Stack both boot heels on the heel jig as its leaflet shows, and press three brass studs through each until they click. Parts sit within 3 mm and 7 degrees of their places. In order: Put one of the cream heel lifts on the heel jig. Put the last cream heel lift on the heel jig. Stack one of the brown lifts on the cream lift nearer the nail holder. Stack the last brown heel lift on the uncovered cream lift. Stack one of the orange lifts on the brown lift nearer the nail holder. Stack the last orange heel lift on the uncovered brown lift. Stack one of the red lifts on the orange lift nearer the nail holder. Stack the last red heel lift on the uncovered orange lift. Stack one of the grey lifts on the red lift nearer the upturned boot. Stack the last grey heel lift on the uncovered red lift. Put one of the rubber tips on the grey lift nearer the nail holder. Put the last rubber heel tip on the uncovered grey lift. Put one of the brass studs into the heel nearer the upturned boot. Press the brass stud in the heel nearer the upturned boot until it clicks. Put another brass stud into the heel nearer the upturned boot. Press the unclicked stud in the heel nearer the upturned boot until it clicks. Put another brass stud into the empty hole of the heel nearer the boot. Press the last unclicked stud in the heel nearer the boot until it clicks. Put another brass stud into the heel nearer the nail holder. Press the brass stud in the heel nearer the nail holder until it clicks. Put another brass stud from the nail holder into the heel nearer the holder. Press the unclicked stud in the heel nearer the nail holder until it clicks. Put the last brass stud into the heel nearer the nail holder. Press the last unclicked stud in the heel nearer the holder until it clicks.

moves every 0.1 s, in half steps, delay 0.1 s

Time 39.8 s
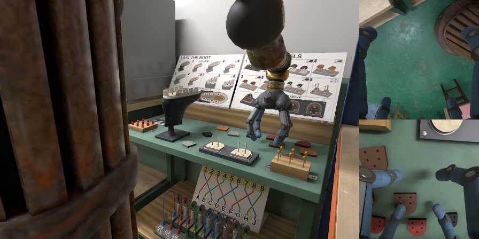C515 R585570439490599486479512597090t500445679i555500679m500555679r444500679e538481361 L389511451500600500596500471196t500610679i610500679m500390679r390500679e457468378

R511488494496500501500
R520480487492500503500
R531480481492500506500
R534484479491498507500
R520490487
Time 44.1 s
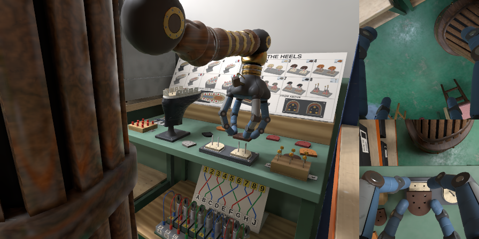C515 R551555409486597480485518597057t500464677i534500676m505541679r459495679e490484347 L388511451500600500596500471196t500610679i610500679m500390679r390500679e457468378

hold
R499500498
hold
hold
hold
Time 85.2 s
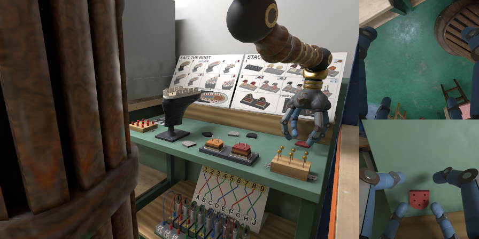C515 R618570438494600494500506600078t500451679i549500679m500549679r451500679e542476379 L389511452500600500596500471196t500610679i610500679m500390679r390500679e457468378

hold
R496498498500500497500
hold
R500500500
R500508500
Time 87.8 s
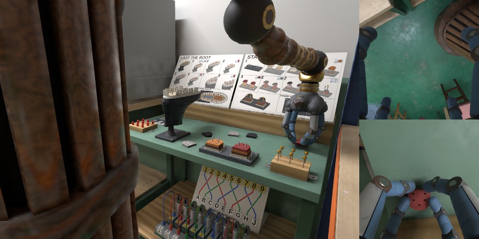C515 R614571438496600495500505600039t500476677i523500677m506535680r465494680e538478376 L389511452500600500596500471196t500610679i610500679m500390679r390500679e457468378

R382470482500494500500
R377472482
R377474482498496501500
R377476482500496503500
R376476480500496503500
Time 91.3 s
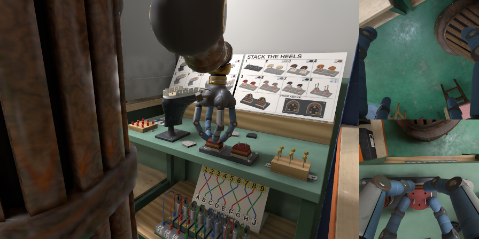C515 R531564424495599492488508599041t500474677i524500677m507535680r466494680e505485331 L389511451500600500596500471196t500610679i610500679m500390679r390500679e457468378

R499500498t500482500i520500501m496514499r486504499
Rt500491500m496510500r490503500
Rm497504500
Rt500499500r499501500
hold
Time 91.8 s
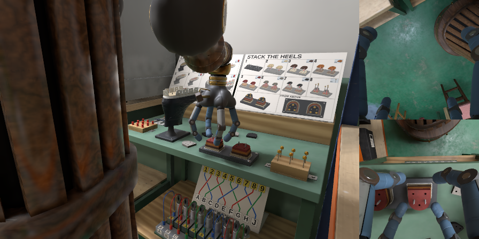C515 R531565424495599492488508599077t500452679i549500679m500549679r451500679e505485331 L389511451500600500596500471196t500610679i610500679m500390679r390500679e457468378

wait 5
R502488503500498500500
R509476511498496501500
R524474537495492504500
R543478565492488503500
R556488585491484505500
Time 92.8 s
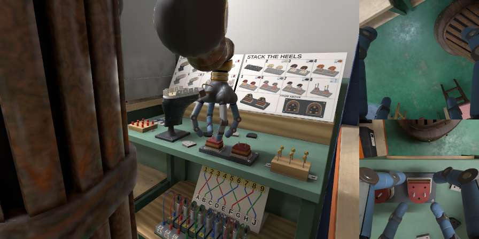C515 R534561428494599490484509598078t500451679i549500679m500549679r451500679e507486336 L388511451500600500596500471196t500610679i610500679m500390679r390500679e457468378

R562500593491482505500
R562508593491480505500
R563510591492480503500
R561514589494480505500
R557518583495482504500
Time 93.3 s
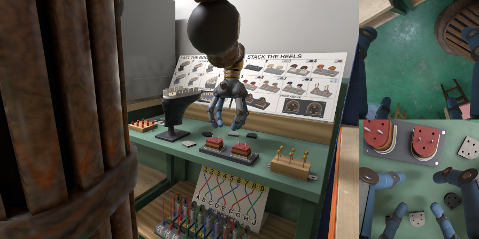C515 R551562453492597479467517593078t500451679i549500679m500549679r451500679e521483370 L389511452500600500596500471196t500610679i610500679m500390679r390500679e457468378

R539520556498488501500
R518518527500496500500
R504510505
R499500498
hold
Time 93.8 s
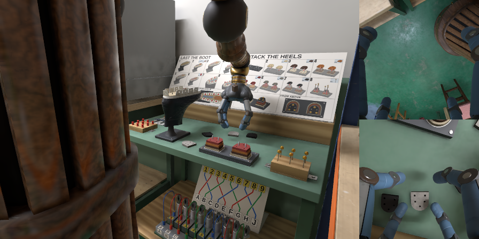C515 R560567466491596475458519589078t500451679i549500679m500549679r451500679e529475389 L389511452500600500596500471196t500610679i610500679m500390679r390500679e457468378

hold
R497514500502498499500
R496528501
R497528500
R497520500t500502500i498500500m500498500r502500500
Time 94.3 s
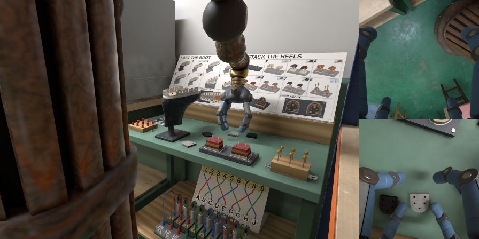C515 R560570466491597475457519588078t500451679i549500679m500549679r451500679e529475389 L389511452500600500596500471196t500610679i610500679m500390679r390500679e457468378

R498512501t500508500i492500500m500492500r508500500
R500504503t500512500i488500500m500489500r511500500
R501498504t500512500i488500500m500488500r511500500
R501498504t500512500i488500500m500488500r512500500
Rt500512500i488500500m500487500r512501500
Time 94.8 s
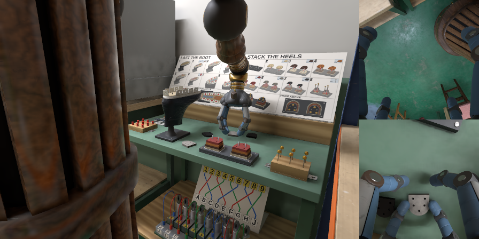C515 R560573467492597476457518588058t500462679i539500679m500540679r460499679e530474391 L389511451500600500596500471196t500610679i610500679m500390679r390500679e457468378

Rt500511500i488500500m499486500r513502500
Rt500500499i499500499m497496498r504503498
Rt500498498i499500497m496494495r506504495
Rm495495495r505505495
hold
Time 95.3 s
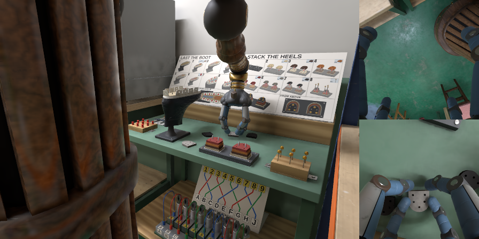C515 R560573468492597476457518589042t500472678i528500678m505534680r465496680e530474391 L389511451500600500596500471196t500610679i610500679m500390679r390500679e457468378

hold
hold
R494482492
R487464480500504500500
R469456453500510500500
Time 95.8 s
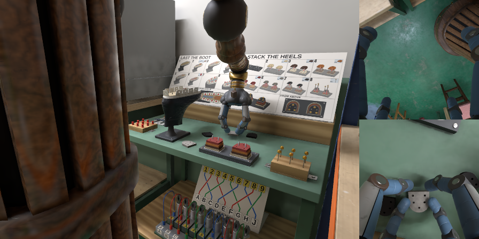C515 R559571467491597476458518589043t500472677i527500676m505534679r465496679e530475390 L389511452500600500596500471196t500610679i610500679m500390679r390500679e457468378

R450454425500514500500
R439456408500518500500
R436460401500520500500
R434464399498520501500
R433466400498520501500
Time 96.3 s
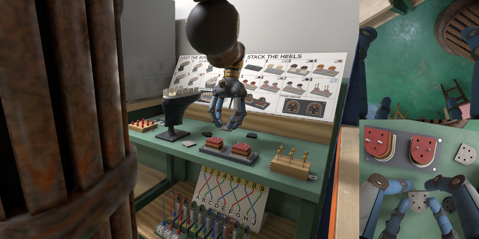C515 R545559445489597479472517594043t500471677i527500676m505534679r465496679e519484365 L388511451500600500596500471196t500610679i610500679m500390679r390500679e457468378

R436476405498520501500
R443490413498518501500
R462502441498512501500
R484510472
R495510494
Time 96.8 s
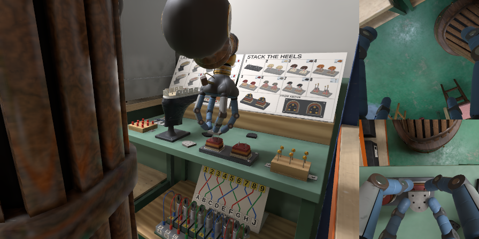C515 R531556424486597481486517598043t500471677i527500676m505534679r465496679e509486339 L388511451500600500596500471196t500610679i610500679m500390679r390500679e457468378

R499504498
R499498498498500501500
hold
hold
hold
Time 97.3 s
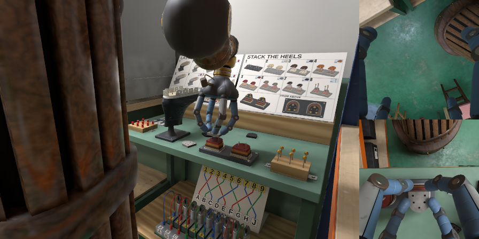C515 R531557424485597480486518597043t500471677i527500676m505534679r465496679e509486339 L389511452500600500596500471196t500610679i610500679m500390679r390500679e457468378

R497502500505500496500
R496504498508500494500
R495506496
R498508497
R499508498
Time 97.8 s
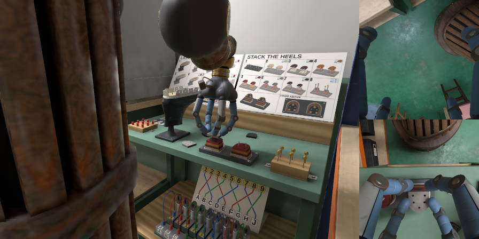C515 R530558424488598483487515598043t500471677i527500676m505534679r465496679e508486336 L389511451500600500596500471196t500610679i610500679m500390679r390500679e457468378

R500510500
R500510500
R499510498
R498508497
R499506498
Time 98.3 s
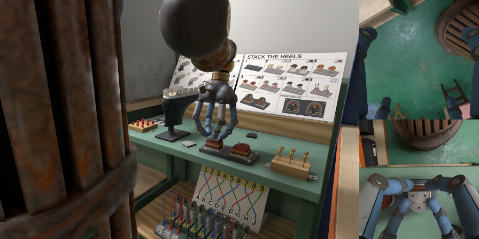C515 R531561424488598483487515598043t500471677i527500676m505534679r465496679e508486336 L389511452500600500596500471196t500610679i610500679m500390679r390500679e457468378

R499504498
Rr506504498
Rt500495501i505500501m496499499r501504499
Rt500487502i514500502m496508500r493504500
Rt500482501i519500502m496513500r488504500
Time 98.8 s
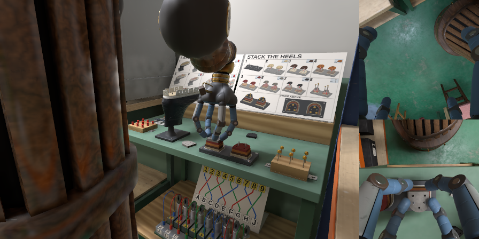C515 R531562424488598483487515598046t500469677i530500677m504535679r464496679e508486336 L389511452500600500596500471196t500610679i610500679m500390679r390500679e457468378

Rt500485501i516500502m496514501r487503501
Rm498509500
Rm499504500r496501500
Rm500501500r499500500
hold
hold
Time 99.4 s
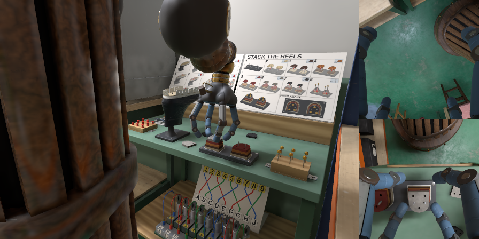C515 R531562424488598483487515598078t500451679i548500679m500549679r451500679e508486336 L389511452500600500596500471196t500610679i610500679m500390679r390500679e457468378

R495484504503502500500
R491472512507504502500
R478470530516508505500
R462476549529514508500
R441492561538518513500
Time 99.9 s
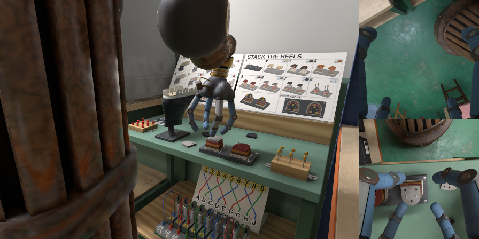C515 R527557429484599493491505599078t500451679i548500679m500549679r451500679e507485335 L389511452500600500596500471196t500610679i610500679m500390679r390500679e457468378

R426510565545522518500
R422526563548524523500
R428538554547524524500
R452534532532516518500
R477524513516508508500
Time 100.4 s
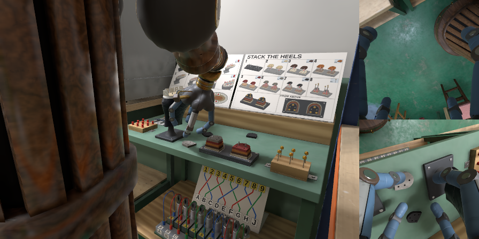C515 R508563447470589534513468594078t500451679i548500679m500549679r451500679e502484325 L388511451500600500596500471196t500610679i610500679m500390679r390500679e457468378

R492512503
hold
R499500496501500502500
hold
hold
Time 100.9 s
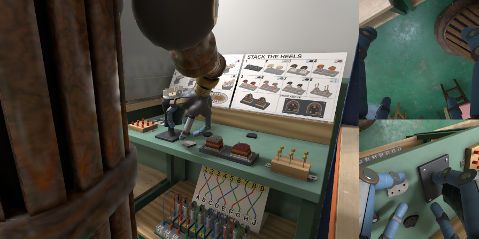C515 R506565449469587539516465592078t500451679i548500679m500549679r451500679e501483323 L389511452500600500596500471196t500610679i610500679m500390679r390500679e457468378

R499514498
R502528499
R502530499
R500524497t500503500i497500500m500497500r503500500
R500514497t500509500i491500500m500491500r509500500
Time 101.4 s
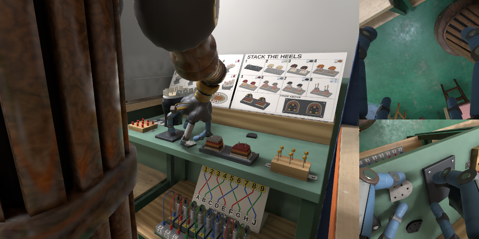C515 R507570448468587539516465592078t500451679i548500679m500549679r451500679e501484324 L389511452500600500596500471196t500610679i610500679m500390679r390500679e457468378

R502506496t500512500i487500500m500488500r512500500
R502500493t500512500i487500500m500487500r513500500
R502500493t500513500i487500500m500487500r513500500
Rt500513499i487500499m500487499r514499499
R499502498t500505499i498500499m500497499r504497498
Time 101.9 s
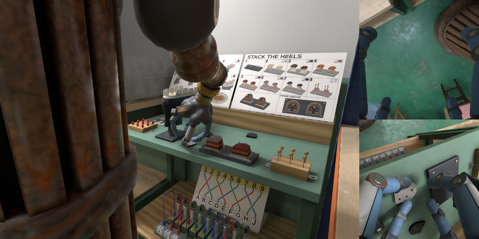C515 R507572447469587539516465592046t500467680i531500680m500532679r463504681e501483323 L388511451500600500596500471196t500610679i610500679m500390679r390500679e457468378

Rt500502497i497500497m500498497r508495495
Rt500502497m500500498r508494495
hold
hold
R504478495499506498500
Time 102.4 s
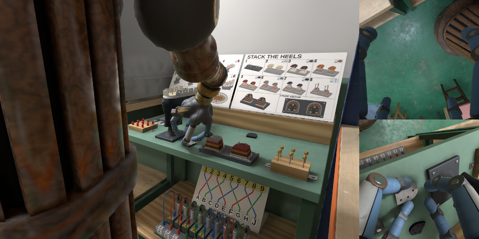C515 R507572448469587539516465592041t500467679i527500677m500528677r464506679e501484324 L388511452500600500596500471196t500610679i610500679m500390679r390500679e457468378

R512454493496516498500
R529438485492532496500
R543432474488548494500
R555438467489556493500e461486472
R560450463492558493500e461486472
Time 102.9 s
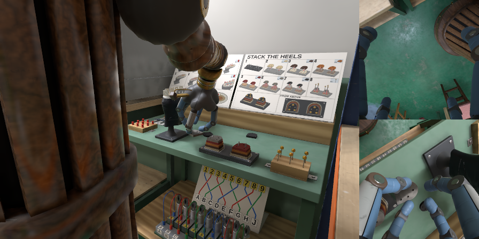C515 R516558443483590540541470586042t500466679i527500676m500528677r465505679e497482318 L389511451500600500596500471196t500610679i610500679m500390679r390500679e457468378

R568464457495558496500e479486466
R573476454499560498500e485486464
R575486450503560498500e488486461
R575496447505558496500e489484460
R575500444508558497500e492482461
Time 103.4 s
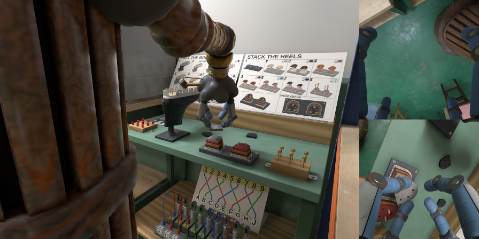C515 R536551431508591541581470551042t500466679i527500676m500528677r465505679e490478308 L389511452500600500596500471196t500610679i610500679m500390679r390500679e457468378

R573506444510556497500e491482462
R567512446512552496500e493484465
R558516450512546496500e498486468
R537518469508528497500e501492482
R515516486503512498500
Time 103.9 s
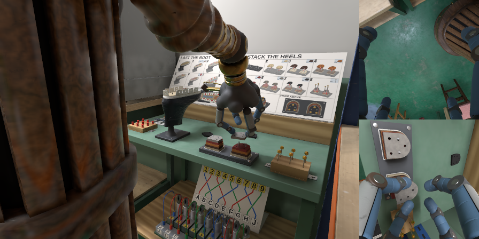C515 R555554417529587540594466506042t500466679i527500676m500528677r465505679e489473298 L389511451500600500596500471196t500610679i610500679m500390679r390500679e457468378

R504508495
R498502497
hold
hold
R504500499496504508500
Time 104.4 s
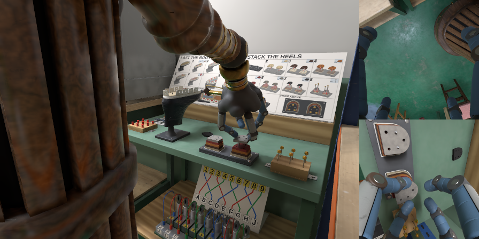C515 R556555417531586540594466503042t500466679i527500676m500528677r465505679e488473298 L389511452500600500596500471196t500610679i610500679m500390679r390500679e457468378

R507500499492506516500
R504502499495504514500
R500504500
R498506497
R498506497
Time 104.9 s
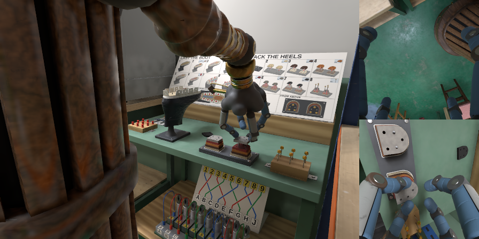C515 R557557417524590536596474501042t500466679i527500676m500528677r465505679e490475301 L389511452500600500596500471196t500610679i610500679m500390679r390500679e457468378

R499506498
R499508498
R499510498
R499510498
R499510498
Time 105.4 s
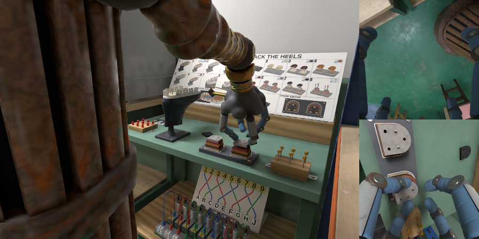C515 R557559417524590536596473501042t500466679i527500676m500528677r465505679e490475301 L389511451500600500596500471196t500610679i610500679m500390679r390500679e457468378

R499508498
hold
Rt500504498r506496498
Rt500500499i505500501m500505501r502496499
Rt500492500i515500502m500513502r493496500
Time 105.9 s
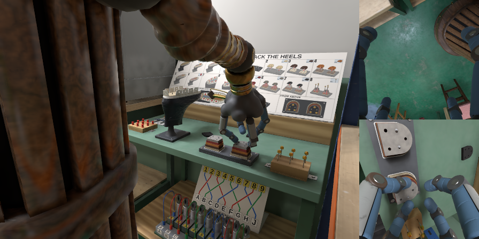C515 R557561416524590536596473501043t500466679i527500677m500528677r465506679e491475302 L389511451500600500596500471196t500610679i610500679m500390679r390500679e457468378

Rt500487500i520500502m500519502r487496500
Rt500487500i517500501r486496500
Rt500493500r491498500
Rm500504500
hold
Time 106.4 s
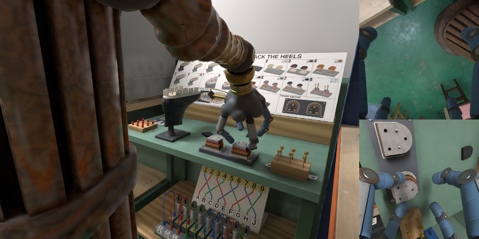C515 R557561417524590536596474501076t500452679i548500678m500548679r451500679e491475302 L389511451500600500596500471196t500610679i610500679m500390679r390500679e457468378

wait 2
R500488503497500500500
R506478511494498502500
R519480534485494507500
R530488558474492512500t500502500i498500500m500498500r502500500
R534498573469490516500t500503499i497500499m500496499r503500499
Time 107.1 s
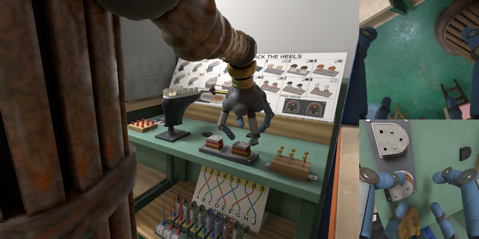C515 R559558420522592532597476504077t500452679i548500678m500548679r451500679e494478307 L388511451500600500596500471196t500610679i610500679m500390679r390500679e457468378

R533506575469490516500t500504499i495500499m500494499r506500499
R532508574471490515500t500501500i500499500m500499500r501500500
R531506569471492515500t500503499i496500499m500496499r504500499
R530508568472492516500t500499501i501500501m500502501r499500501
R528508569474490515500i501500501
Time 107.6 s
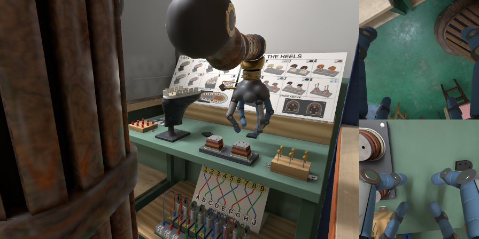C515 R568560439506600506598493517069t500455678i545500678m500544678r455500678e512486344 L389511452500600500596500471196t500610679i610500679m500390679r390500679e457468378

R529510566477490516500t500498501r498500501
R527512565477492516500
R527512560478494514500
R522512551483494511500
R514516535489496509500
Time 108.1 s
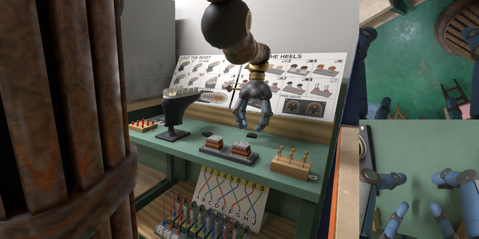C515 R575564457491598483596513525072t500454679i546500679m500546679r454500679e529479380 L389511452500600500596500471196t500610679i610500679m500390679r390500679e457468378

R506516518494498505500
hold
hold
hold
hold
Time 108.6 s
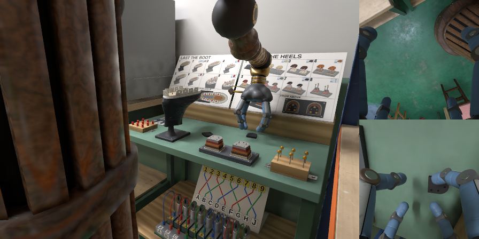C515 R578567462487596476595519526072t500454679i546500679m500546679r454500679e535473391 L389511451500600500596500471196t500610679i610500679m500390679r390500679e457468378

R498512501502498499500
R498526501
R498528501503500500500
R497520500t500503500i498500500m500497500r503500500
R499512498502500499500t500509500i492500500m500491500r508500500
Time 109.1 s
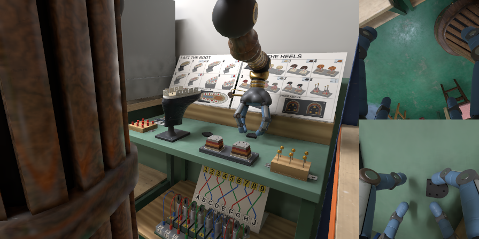C515 R578572462488597477595518527072t500454679i546500679m500546679r454500679e536472392 L389511452500600500596500471196t500610679i610500679m500390679r390500679e457468378

R501504502t500512500i488500500m500487500r512500500
R501498504t500512500i488500500m500487500r512500500
R501498504t500512500i488500500m500487500r512500500
Rt500512500i487501499m501485499r512500500
Rt500508500i485502499m503489499r512500500
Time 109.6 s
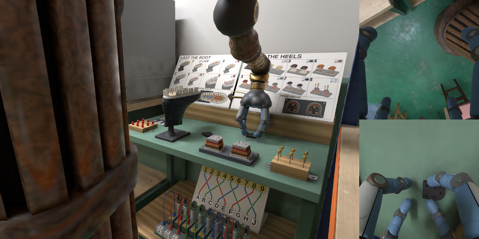C515 R578574463488597478595518527046t500469679i536498680m497534680r468500679e537471393 L389511451500600500596500471196t500610679i610500679m500390679r390500679e457468378

Rt500506500i491503499m504489498r506500500
Rt500501499i493504497m505492496r502500499
Rt500503498i490505494m505487494r504500497
Ri489505494
hold
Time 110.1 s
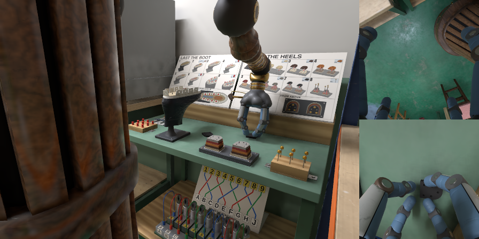C515 R578573463488597478595518527032t500478678i532495681m495530681r478500678e537471393 L389511451500600500596500471196t500610679i610500679m500390679r390500679e457468378

hold
R494484492i490506496
R490468480
R477460454500502500500
R462458428500504500500
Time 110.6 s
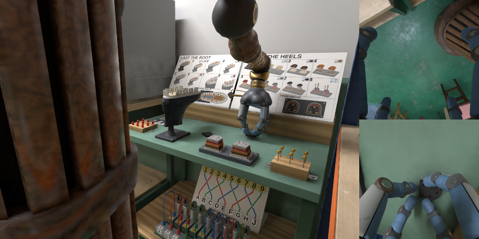C515 R578570462488597478595518527028t500480677i531494680m493528680r481500677e535473390 L389511452500600500596500471196t500610679i610500679m500390679r390500679e457468378

R453460410499506498500
R450464402497506500500
R449466398498508501500
R449468398498508501500
R449470398496506501500
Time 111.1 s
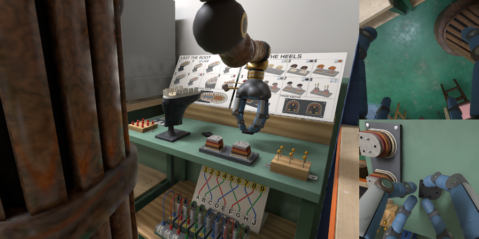C515 R566560438488597479596516522028t500480677i531494680m493528680r481500677e521484363 L389511451500600500596500471196t500610679i610500679m500390679r390500679e457468378

R449474398496506501500
R451484404498506501500
R457496415498506501500
R471506444
R486510475
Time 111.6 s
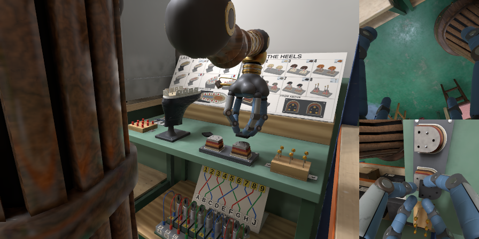C515 R553555412487597480597516516028t500480677i531494680m493528680r481500677e509485337 L389511451500600500596500471196t500610679i610500679m500390679r390500679e457468378

R495508494
hold
hold
hold
hold
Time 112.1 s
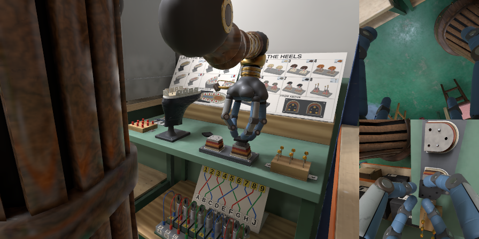C515 R551556409487597479597517516028t500480677i531494680m493528680r481500677e508485334 L389511452500600500596500471196t500610679i610500679m500390679r390500679e457468378

hold
hold
R498504501503498498500
R498508501505494496500
R499508498
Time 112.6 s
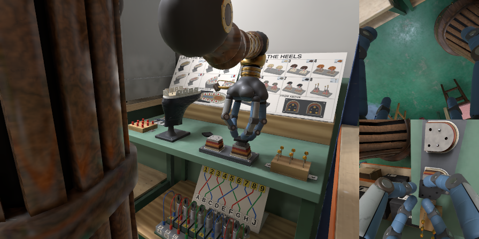C515 R551557409487597479597516516028t500480677i531494680m493528680r481500677e507485334 L389511452500600500596500471196t500610679i610500679m500390679r390500679e457468378

R499506498
R500508500
R500508500
R499504498
R499502498
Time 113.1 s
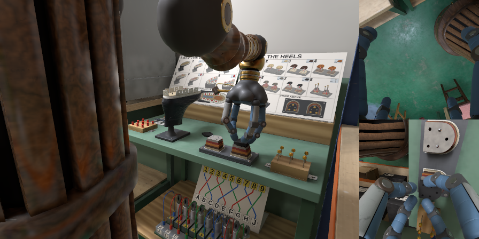C515 R551559409489597480597515518028t500480677i531494680m493528680r481500677e507485333 L389511451500600500596500471196t500610679i610500679m500390679r390500679e457468378

hold
Ri490504496m504490496
Rt500494501i496504497m504497497r494500501
Rt500482502i507504499m504509499r482500503
Rt500476501i515504499m504518499r475500502
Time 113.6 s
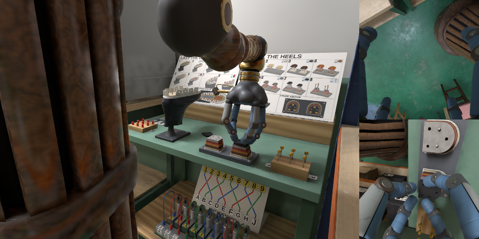C515 R552560409489597480597515518028t500479677i531494680m492527680r480500677e507485333 L389511451500600500596500471196t500610679i610500679m500390679r390500679e457468378

Rt500481501i516504500m504519500r479500502
Ri511504500m505513500r487500500
Rt500496500i505503500m504505500
Ri501501500
hold
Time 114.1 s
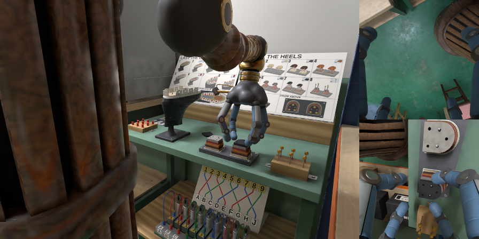C515 R552560409489597480597515518072t500454679i546500679m500546679r454500679e507485333 L389511451500600500596500471196t500610679i610500679m500390679r390500679e457468378

hold
R495486504500498500500
R493476513503492500500
R486476544506476501500
R479482574507460502500
R477492594508450504500t500504499i495500499m500495499r505500499
